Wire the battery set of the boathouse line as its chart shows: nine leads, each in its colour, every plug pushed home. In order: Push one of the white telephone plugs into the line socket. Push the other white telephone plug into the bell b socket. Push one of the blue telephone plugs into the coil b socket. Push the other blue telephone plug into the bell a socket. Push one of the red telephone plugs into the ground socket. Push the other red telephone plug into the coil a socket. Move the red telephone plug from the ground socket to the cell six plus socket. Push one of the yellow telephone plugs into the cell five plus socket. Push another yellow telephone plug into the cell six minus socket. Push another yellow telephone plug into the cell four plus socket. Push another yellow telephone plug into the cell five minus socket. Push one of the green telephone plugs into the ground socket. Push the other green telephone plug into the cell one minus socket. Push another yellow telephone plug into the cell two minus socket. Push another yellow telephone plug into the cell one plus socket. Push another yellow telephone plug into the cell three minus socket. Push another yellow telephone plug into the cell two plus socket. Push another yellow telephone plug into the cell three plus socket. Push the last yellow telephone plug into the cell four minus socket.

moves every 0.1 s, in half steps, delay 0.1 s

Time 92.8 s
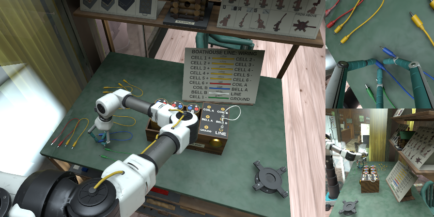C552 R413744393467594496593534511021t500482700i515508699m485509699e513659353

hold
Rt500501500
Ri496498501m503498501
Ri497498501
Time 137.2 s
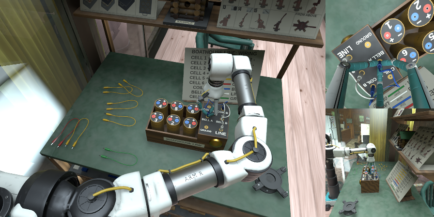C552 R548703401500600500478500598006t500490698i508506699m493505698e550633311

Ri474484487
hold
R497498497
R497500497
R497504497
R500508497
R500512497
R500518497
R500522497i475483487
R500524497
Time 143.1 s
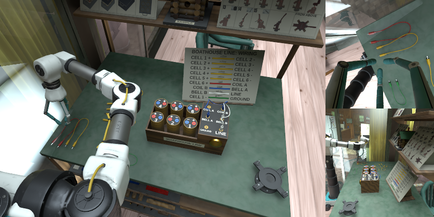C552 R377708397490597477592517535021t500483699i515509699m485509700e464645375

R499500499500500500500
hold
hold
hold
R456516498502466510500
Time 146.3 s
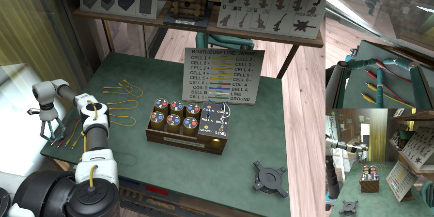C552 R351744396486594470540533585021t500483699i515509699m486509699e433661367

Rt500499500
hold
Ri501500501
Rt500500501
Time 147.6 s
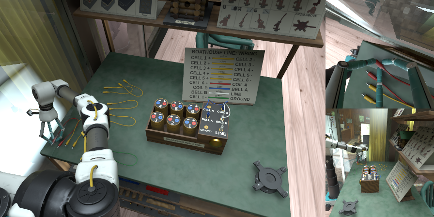C552 R350744395486594470540533585016t500482700i511506700m489506700e433662367

Ri494499499m506499499
hold
Ri500501498m501500498
Ri501502499m500501499
Ri501502499m500502499
Ri499501499m502501499
Ri498500499
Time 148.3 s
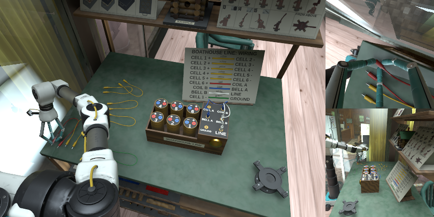C552 R350744395486594470540533585016t500482700i511507699m489507699e433662367

Ri498499500m504499499
hold
Rt500503500i498498501m501498501
Rt500505499i497497500m502498500
Rt500507499i497496500m503497500
Ri497496499m504497499
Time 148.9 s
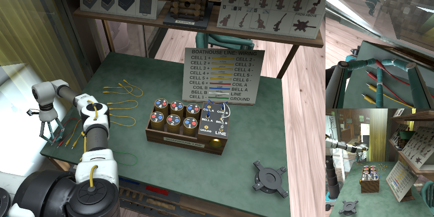C552 R350744395486594470540533585014t500483700i510506700m489506700e433662367

Rt500507499i496496499m505496499
Ri495497498m505496498
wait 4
R498490493523484502500t500505498i493497497m507496497
R496474483544470505500t500509497i489494495m511494495
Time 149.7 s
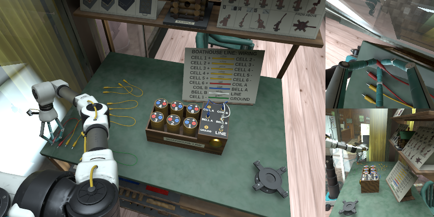C552 R350744395486594470540533585013t500484700i510505700m490506700e433662367

R496464475565454505500
R494466468572448504500t500507498m511494496
R493476466576446499500i489496496m511495496
R491488468576446494500e512448514
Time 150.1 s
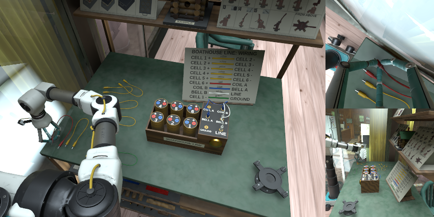C552 R350740393487599502516500599010t500487699i509504700m491505700e444656371

R491498468576446488500e483444509
R492504471576448482500e455450502
R492506476559460483500
R494510486535476488500
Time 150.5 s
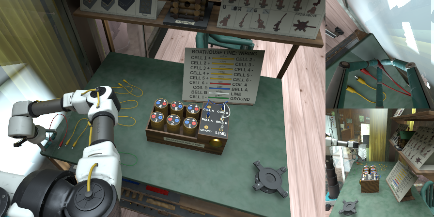C552 R348739391487591540485458589010t500487699i509504700m490505700e443647373

R499510489i489496496m512496496
R504510487
R506506478
R506504476
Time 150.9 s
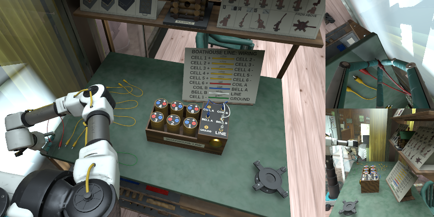C552 R348740390487586549477450583009t500489698i509506700m491506700e439644373

R506504476t500502500
R506504476
R505498480i489496497
R502488486t500502499i490497497m510496496
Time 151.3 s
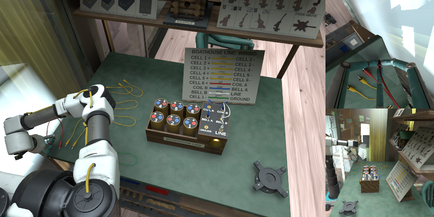C552 R349740386487586548477450583008t500488699i509505699m492505700e439645373

R500472494491502498500
R499458501481502494500
R498452509470500491500i489497496
R495454512466500490500
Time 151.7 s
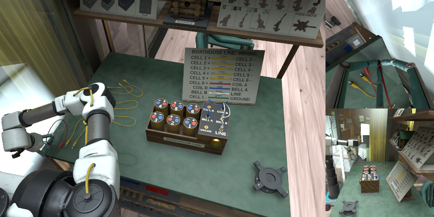C552 R350736385489589543477455586008t500488699i508504699m492505699e440643373

R496468510473500494500
R496482504484500496500
hold
hold
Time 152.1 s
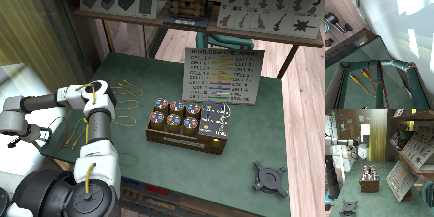C552 R349731386492595530475469592008t500488699i508504699m492505699e441641374

hold
hold
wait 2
R501488499499506501500
R504474498497512503500
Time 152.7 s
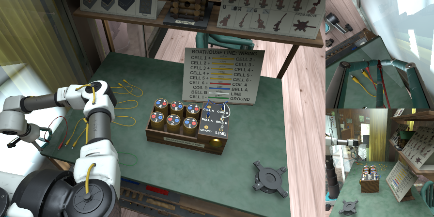C552 R349731386492595530475469592008t500488699i508504699m492505699e441641374

R508454497495522506500
R510440495492530509500
R513420495488540510500
R517404496485548511500e529474507
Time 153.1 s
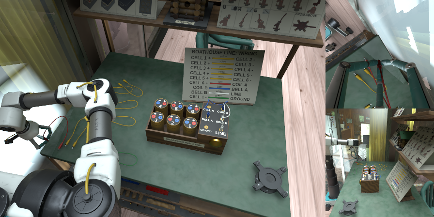C552 R350725386492596528486471595008t500488699i508504699m492505699e443639374

R520384496484558512500e524470506
R522370493481566512500
R532358491479578514500
R545352489478586512500
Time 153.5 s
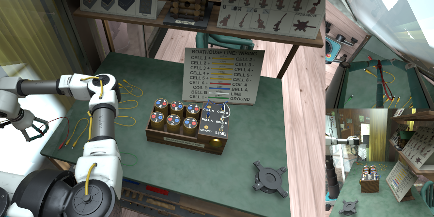C552 R354708385493597521517480596008t500488699i508504699m492505699e447634375

R559358486479592511500i488497496m512497496
R574370484481594509500
R588388480482594508500
R601404478483594506500i489497496e592436494
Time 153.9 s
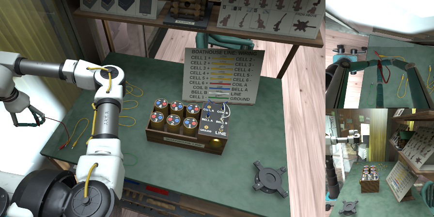C552 R363684382494599512564494577008t500488699i508505699m492505700e455626376

R618422475485594505500e608434488
R630438473487596502500e626424477
R646458468487596502500e643452468
R658474466490596502500
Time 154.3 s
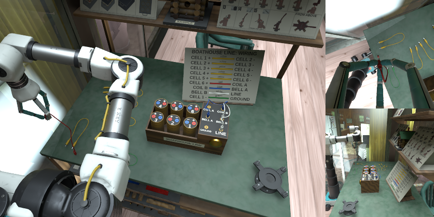C552 R381670379495600507594503533008t500488699i508505699m492505699e472615375

R665486464493596502500
R671494464494594500500
R672498462494594500500
R672498462493594499500i488498496
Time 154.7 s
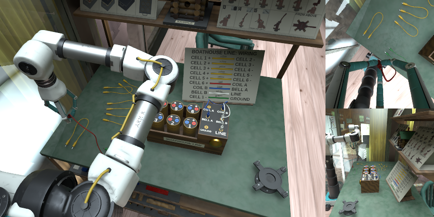C552 R409667373496600505598505478008t500488699i508505699m492505699e499612366

R672498462493594499500
R672498462493594499500
R672498462494594500500e643512349
R671498464496594499500e628512338
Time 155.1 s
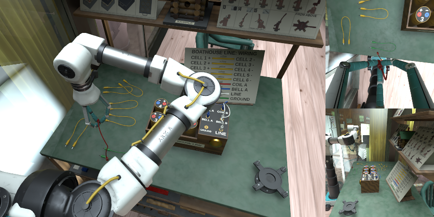C552 R438667367497600503572505431008t500488699i508505699m492505700e525614349

R671498464496594499500e617516325
R670498462494592497500e597520323
R668502464496592499500t500502500
R663506464497588497500
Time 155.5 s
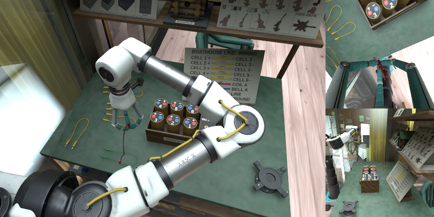C552 R468667361497600502526503403008t500488699i508505699m492505700e545616321

R650510466497582497500
R636510470497574497500
R618510475497566497500
R604510478497558497500
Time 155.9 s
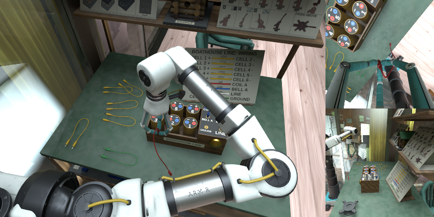C552 R494668356498600501478501403008t500488699i508505699m492505700e554621294

R584512482497548497500
R569512484500538497500
R549512488500528497500
R532510491500518497500
